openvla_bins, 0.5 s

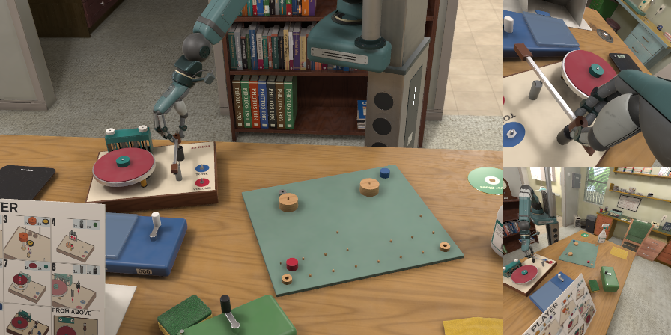R -204 -87 1556, 17 89 43, -90 32 -30, 12, tips 15 31 124, 24 59 126, 6 57 125. Base. Camera 924, -6 -82 -57

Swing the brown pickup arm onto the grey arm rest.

129 133 131 130 129 126 0 128 128 128 128 128 128 128 128 128 128 128 128
